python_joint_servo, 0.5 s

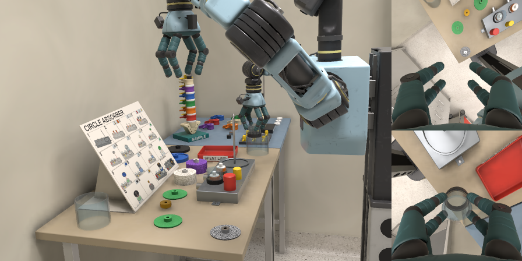R joints 70 102 -66 135 -85 89 -115, 316 -365 144, 1 0 -100, 85 -52 1, 33, tips 19 -24 130, 19 25 130, -19 25 130, -19 -25 130. L joints 148 52 -108 95 -52 115 -76, 382 258 424, 1 0 -100, -53 -85 -1, 42, tips 19 29 131, 19 -29 131, -19 -29 131, -19 29 131. Torso joints 705. Base. Camera 77 1169 506, 29 -93 -23, -96 -28 -5
right.servo_j([1.214, 1.780, -1.160, 2.353, -1.481, 1.558, -2.006])
right.gripper.move(0.033)
right.move_thumb(0.019, -0.024, 0.130)
right.move_index(0.019, 0.025, 0.130)
right.move_middle(-0.019, 0.025, 0.130)
right.move_ring(-0.019, -0.025, 0.130)
left.servo_j([2.588, 0.907, -1.888, 1.658, -0.906, 2.007, -1.326])
left.gripper.move(0.042)
left.move_thumb(0.019, 0.029, 0.131)
left.move_index(0.019, -0.029, 0.131)
left.move_middle(-0.019, -0.029, 0.131)
left.move_ring(-0.019, 0.029, 0.131)
torso.move(0.705)
base.move(0.000, 0.000, 0.000)

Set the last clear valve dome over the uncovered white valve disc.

right.servo_j([1.222, 1.777, -1.145, 2.347, -1.465, 1.578, -2.008])
right.gripper.move(0.018)
right.move_thumb(0.019, -0.013, 0.127)
right.move_index(0.019, 0.008, 0.125)
right.move_middle(-0.019, 0.008, 0.125)
right.move_ring(-0.019, -0.007, 0.125)
left.servo_j([2.589, 0.906, -1.888, 1.658, -0.906, 2.007, -1.324])
left.gripper.move(0.043)
left.move_index(0.019, -0.030, 0.131)
left.move_middle(-0.019, -0.029, 0.130)
left.move_ring(-0.019, 0.029, 0.130)
base.move(0.000, -0.001, 0.000)
